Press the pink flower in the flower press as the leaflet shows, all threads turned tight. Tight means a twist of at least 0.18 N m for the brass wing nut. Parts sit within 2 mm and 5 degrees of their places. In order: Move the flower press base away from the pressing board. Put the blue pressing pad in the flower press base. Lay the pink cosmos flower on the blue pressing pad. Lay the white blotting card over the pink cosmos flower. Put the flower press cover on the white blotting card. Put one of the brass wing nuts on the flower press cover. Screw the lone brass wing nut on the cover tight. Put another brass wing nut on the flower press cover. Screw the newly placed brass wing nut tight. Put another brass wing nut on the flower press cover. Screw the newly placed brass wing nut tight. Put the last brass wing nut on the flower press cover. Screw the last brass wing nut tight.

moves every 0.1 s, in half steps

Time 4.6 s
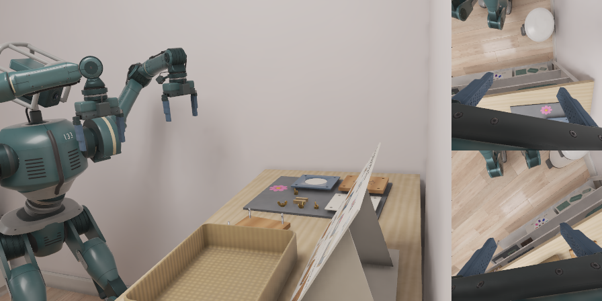C513 R407554548501600501574499568110e336513530 L456552636501600500574499568110e411513694

hold
hold
L502502501499498497500
L505504503497494496500
L511508506497490494500
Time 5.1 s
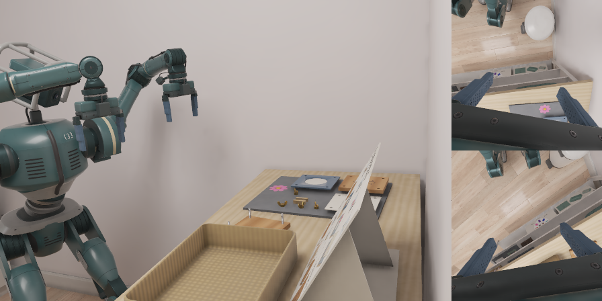C513 R407554548501600501574499568110e336513530 L457553636503600499572499570110e411514695

L515510506496486491500e500514516
L519512506493482487500e502520522
L521514507492478486500e499524522
L524516506489476483500e497526526
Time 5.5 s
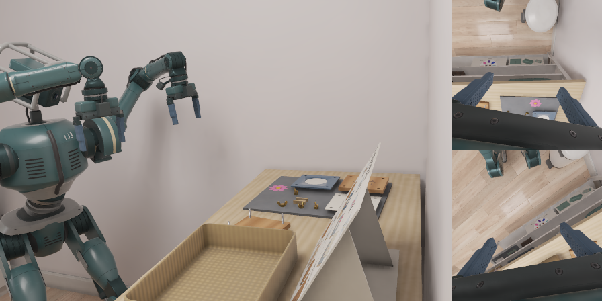C513 R407554548501600501574499568110e336513530 L461556638513599494561497579110e411517699

L528518504485474481500e498530529
L530518500482470479500e497534530
L532518495477470479500e500540530
L534516489474470477500e503546531
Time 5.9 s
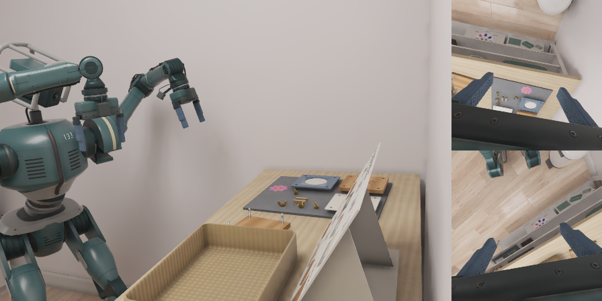C513 R407554548501600501574499568110e336513530 L468559637530594485543501591110e410525705

L533512481469470477500e506550531
L533508473464470474500e507554529
L533500461460474474500e509554525
L531490451454482471500e516562520
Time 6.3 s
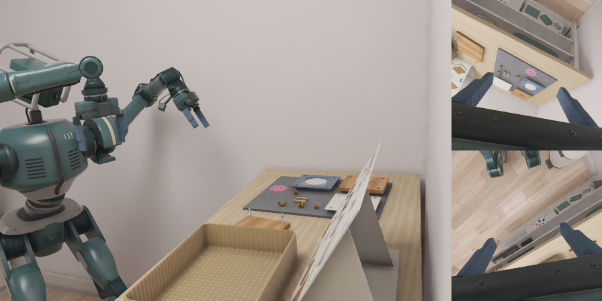C513 R407554548501600501574499568110e336513530 L475560631551580469526521594110e412535711

L531476439450490466500e520566518
L529460429450500459500e524564511
L525444425456510456500e529554502
L516432424463518450500e531550497
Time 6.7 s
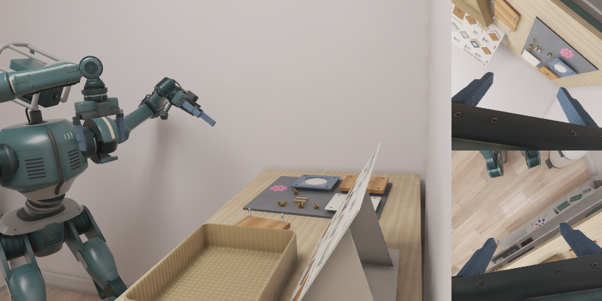C513 R407554548501600501574499568110e336513530 L480551616569547445537542582110e417548713

L506424426470524443500e533544490
L495418429478530436500e532540488
L483416431485532431500e534538484
L467418432489532428500e535534482
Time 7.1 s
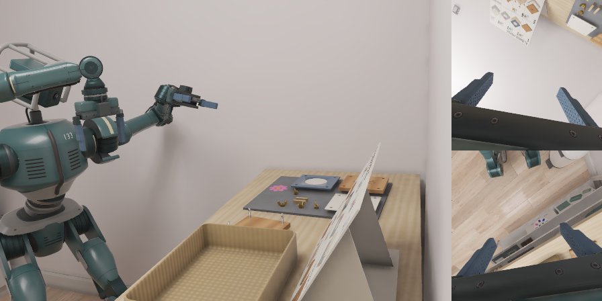C513 R407554548501600500574499568110e336513530 L478534601567504426571527565110e424558710

L450422432494534424500e535528478
L432430433498534419500e534520475
L415440435500534416500e535520473
L397454437502534417500e536516472
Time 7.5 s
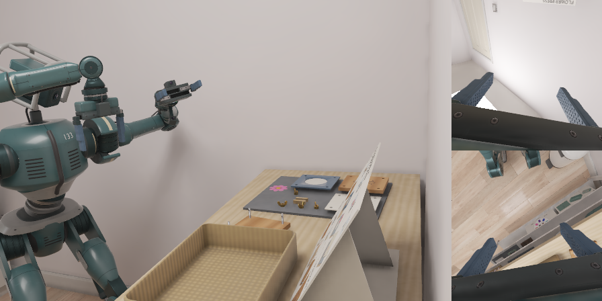C513 R407554548501600500574499568110e336513530 L463520587538472412587480545110e432563705

L386472442505534416500e535512469
L375490446507534413500
L372512451508534413500
L372530455509534412500
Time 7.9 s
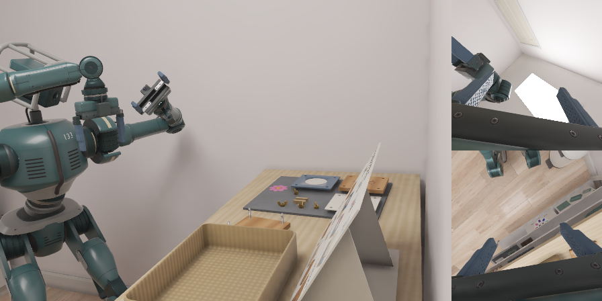C513 R407554548501600500574499568110e336513530 L436519575495466406565427523110e439565698

L377548463510532414500
L386564470512530415500
Re500500500 L397580476515528415500e525488466
L414590483515528415500e521482466
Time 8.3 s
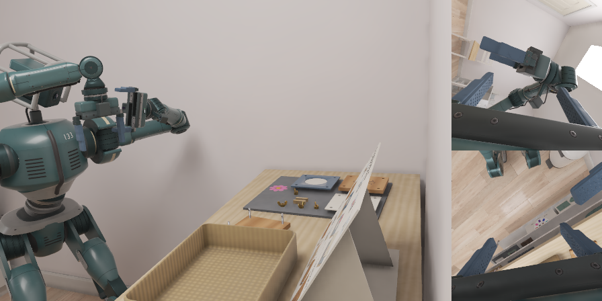C513 R407554548501600500574499568110e336513530 L413534569460490409512401506110e445564690

L432596488515526417500e520482468
L452602492516522420500e518484467
L469602494517520423500e517482468
L488596498517518427500e514478471
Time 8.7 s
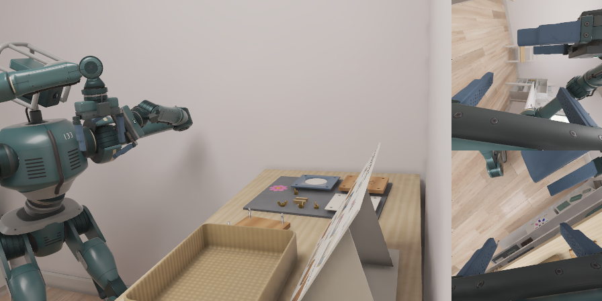C513 R407554548501600500574499568110e336513530 L403555567451527417455411497110e449560683

L502590501516516429500
L514582503514514432500
L523572503514510437500
L531562501515508440500e507474474
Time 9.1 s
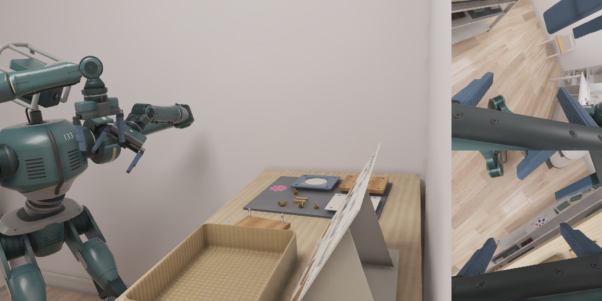C513 R407554548501600500574499568110e336513530 L407573567468560427415448495110e451555677

L536552501514508446500e504470480
L539542503512506449500
L540534506510504456500
L537526504510502460500
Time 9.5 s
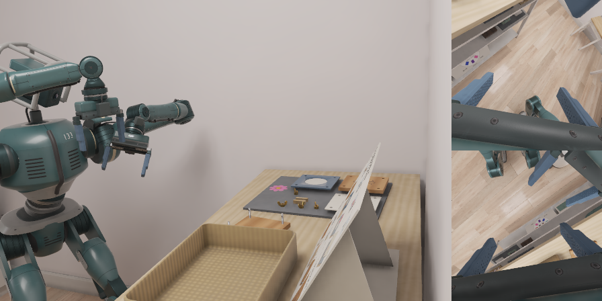C513 R407554548501600500574499568110e336513530 L416581568488573433402479495110e452552673

L535518503507502465500
L530512503506502472500
L526510503505502478500e498486492
L518506501504500484500
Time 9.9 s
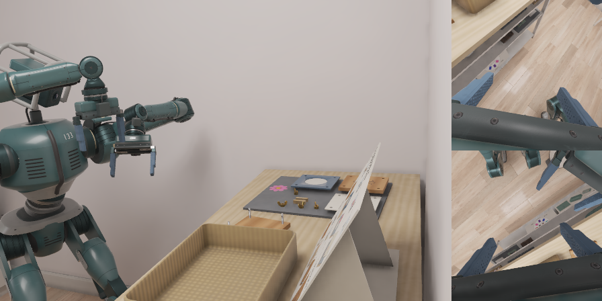C513 R407554548501600500574499568110e336513530 L421583568499576435400496496110e452550672

L513502500502500488500
hold
hold
hold
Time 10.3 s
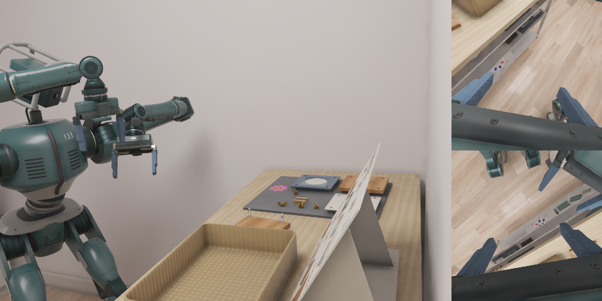C513 R407554548501600501574499568110e336513530 L422583568503577436400500496110e452549671

R491500495500514500500 L493504492501502498460
R483500489499530497500 L485508482503506499460
R470498479498548495500 L475512470505512498460
R460498474498564495500 L466516461505516498460
